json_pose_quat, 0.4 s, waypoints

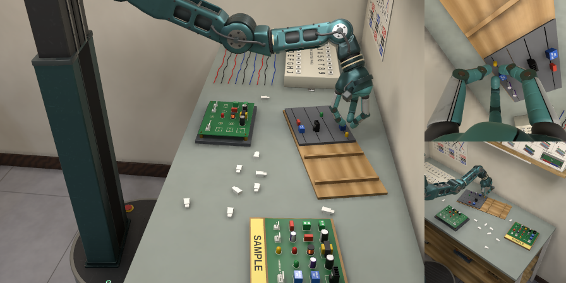R 687 -152 68, 0 0 -100, -57 82 0, 15, tips 0 -16 153, 14 8 152, -14 8 152. Base. Camera 357 -1232 715, -4 84 -55, 100 2 -4
{"arm": {"position": [0.687, -0.152, 0.068], "rotation": [0.000, 0.299, -0.954, -0.002], "gripper": 0.015, "thumb": [0.000, -0.016, 0.153], "index": [0.014, 0.008, 0.152], "middle": [-0.014, 0.008, 0.152]}, "base": [0.000, 0.000, 0.000]}

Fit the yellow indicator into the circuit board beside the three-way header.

{"arm": {"position": [0.687, -0.152, 0.031], "gripper": 0.016, "thumb": [0.000, -0.016, 0.152]}}
